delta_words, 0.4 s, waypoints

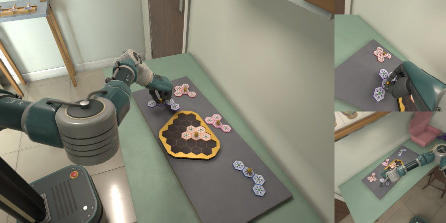R -28 565 610, 0 100 0, 92 0 40, 2, tips 15 35 125, 16 61 125, 7 44 71, -10 41 64, -21 40 57. Camera 636, 0 72 69, 100 0 0

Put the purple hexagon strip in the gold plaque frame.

R right 16 up 2 near 36 ccw 28 close 2t501503499i501497499m500500500r500500500l500500500
